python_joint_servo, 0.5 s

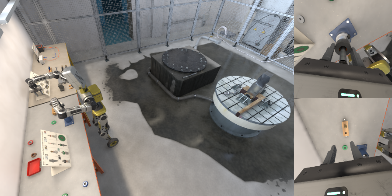R joints 125 47 -113 69 -69 102 -68, 501 -354 349, 0 0 -100, -100 6 0, 44. L joints 105 5 -98 94 105 -83 29, 368 -59 205, 0 0 -100, -85 -52 0, 50. Torso joints 479. Base. Camera 161 1389 1570, -42 -54 -73, -80 60 1
right.servo_j([2.190, 0.827, -1.976, 1.205, -1.210, 1.778, -1.179])
right.gripper.move(0.044)
left.servo_j([1.833, 0.080, -1.708, 1.649, 1.825, -1.441, 0.513])
left.gripper.move(0.050)
torso.move(0.479)
base.move(0.000, 0.000, 0.000)

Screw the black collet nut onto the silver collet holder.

right.servo_j([2.190, 0.825, -1.976, 1.203, -1.210, 1.779, -1.180])
left.servo_j([1.768, 0.088, -1.641, 1.651, 1.761, -1.505, -0.589])
left.gripper.move(0.040)
